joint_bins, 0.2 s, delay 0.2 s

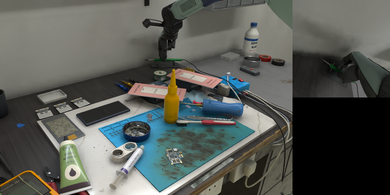R joints 1 63 -13 52 -8 32 31, 801 -126 788, -1 -1 -100, 87 -49 0, 6, tips 15 36 124, 23 57 125, 6 56 126, -10 43 56, -22 42 51. Camera -32 592 1159, 71 -53 -46, -60 -80 1

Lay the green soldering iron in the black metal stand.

128 128 128 128 128 128 128 0 128 128 128 128 128 128 128 128 128 128 128 128 128 128 128
